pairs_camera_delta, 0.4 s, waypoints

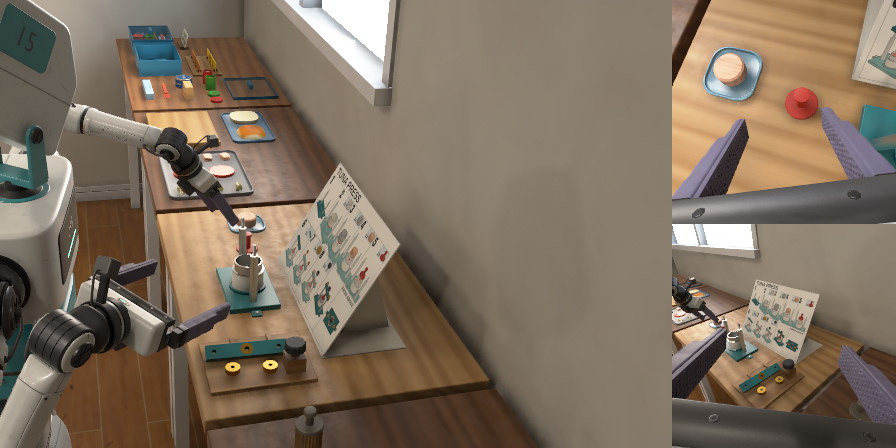R -227 99 1241, 42 -17 89, 84 45 -31, 128. L -286 -28 2097, 36 61 71, 64 39 -66, 84. Base. Camera 1926, 6 -89 -46

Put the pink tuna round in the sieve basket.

R: position x=+0 y=+0 z=+0 | L: position x=+24 y=-49 z=+112 rotation rx=-0.2 ry=-5.9 rz=-2.5 | base forward=+0 left=+0 turn_left=+0.0
